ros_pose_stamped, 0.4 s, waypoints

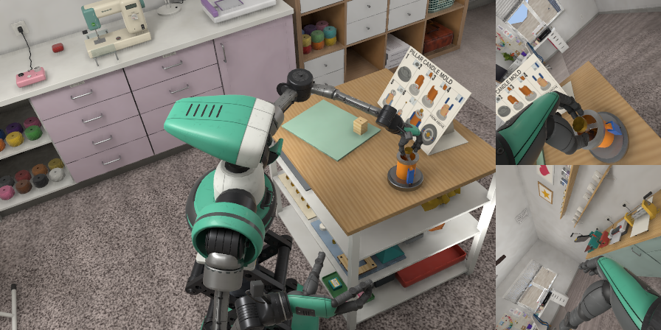R 351 -362 513, 53 85 9, 85 -52 -4, 96, tips 15 -12 123, 21 106 124, 4 106 125, -13 107 122, -28 104 102. L 564 435 158, 0 0 -100, -83 -56 0, 34, tips 15 -22 124, 24 -72 126, 7 -71 125, -10 -40 66, -22 -40 59. Base. Camera 368 -942 1369, -23 71 -67, 97 18 -14
right_pose: {position: {x: 0.3510, y: -0.3624, z: 0.5127}, orientation: {x: -0.598, y: -0.316, z: -0.636, w: 0.371}}
right_gripper: {position: 0.0960}
right_thumb: {thumb_x: 0.0150, thumb_y: -0.0120, thumb_z: 0.1231}
right_index: {index_x: 0.0211, index_y: 0.1056, index_z: 0.1242}
right_middle: {middle_x: 0.0040, middle_y: 0.1063, middle_z: 0.1253}
right_ring: {ring_x: -0.0125, ring_y: 0.1067, ring_z: 0.1216}
right_little: {little_x: -0.0281, little_y: 0.1044, little_z: 0.1022}
left_pose: {position: {x: 0.5638, y: 0.4346, z: 0.1582}, orientation: {x: -0.883, y: 0.469, z: 0.000, w: 0.001}}
left_gripper: {position: 0.0341}
left_thumb: {thumb_x: 0.0150, thumb_y: -0.0222, thumb_z: 0.1244}
left_index: {index_x: 0.0241, index_y: -0.0717, index_z: 0.1257}
left_middle: {middle_x: 0.0065, middle_y: -0.0709, middle_z: 0.1250}
left_ring: {ring_x: -0.0099, ring_y: -0.0399, ring_z: 0.0657}
left_little: {little_x: -0.0220, little_y: -0.0399, little_z: 0.0589}
base: {forward: 0.0000, left: 0.0000, turn_left: 0.000}

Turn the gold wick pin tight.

right_pose: {position: {x: 0.3514, y: -0.3625, z: 0.5126}, orientation: {x: -0.598, y: -0.316, z: -0.636, w: 0.371}}
right_thumb: {thumb_x: 0.0149, thumb_y: -0.0120, thumb_z: 0.1231}
left_pose: {position: {x: 0.5649, y: 0.4367, z: 0.1583}, orientation: {x: -0.996, y: 0.092, z: 0.002, w: 0.002}}
left_gripper: {position: 0.0342}
left_thumb: {thumb_x: 0.0150, thumb_y: -0.0216, thumb_z: 0.1244}
left_index: {index_x: 0.0241, index_y: -0.0716, index_z: 0.1254}
left_middle: {middle_x: 0.0065, middle_y: -0.0710, middle_z: 0.1249}
left_ring: {ring_x: -0.0099, ring_y: -0.0400, ring_z: 0.0658}
left_little: {little_x: -0.0214, little_y: -0.0394, little_z: 0.0595}
base: {forward: 0.0000, left: -0.0002, turn_left: 0.000}
